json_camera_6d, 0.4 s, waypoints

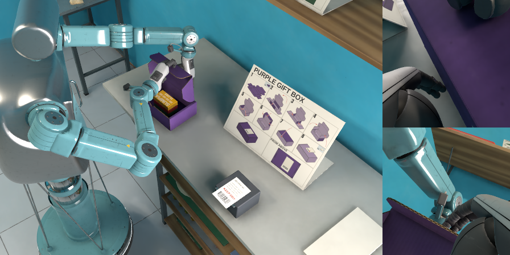R -96 -225 1661, 30 -13 95, 48 -84 -27, 46, tips 15 16 124, 21 77 125, 4 79 125. L -65 -205 1806, -57 39 72, -58 -81 -2, 96, tips 15 12 123, 21 -106 124, 4 -107 125. Base. Camera 2091, -1 -67 -74
{"right": {"position": [-0.096, -0.225, 1.661], "rotation": [-0.826, -0.532, 0.187, 0.478, -0.836, -0.268], "gripper": 0.046, "thumb": [0.015, 0.016, 0.124], "index": [0.021, 0.077, 0.125], "middle": [0.004, 0.079, 0.125]}, "left": {"position": [-0.065, -0.205, 1.806], "rotation": [-0.581, 0.431, -0.691, -0.581, -0.813, -0.018], "gripper": 0.096, "thumb": [0.015, 0.012, 0.123], "index": [0.021, -0.106, 0.124], "middle": [0.004, -0.107, 0.125]}, "base": [0.000, 0.000, 0.000]}

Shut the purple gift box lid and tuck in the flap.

{"right": {"position": [-0.119, -0.193, 1.665], "rotation": [-0.826, -0.531, 0.188, 0.477, -0.837, -0.270], "gripper": 0.045, "thumb": [0.015, 0.017, 0.124], "index": [0.022, 0.076, 0.125], "middle": [0.004, 0.075, 0.125]}, "left": {"position": [-0.066, -0.202, 1.799], "rotation": [-0.475, 0.518, -0.712, -0.625, -0.768, -0.142], "gripper": 0.095, "thumb": [0.016, 0.012, 0.124], "index": [0.022, -0.106, 0.124], "middle": [0.004, -0.107, 0.125]}, "base": [0.000, 0.000, 0.000]}
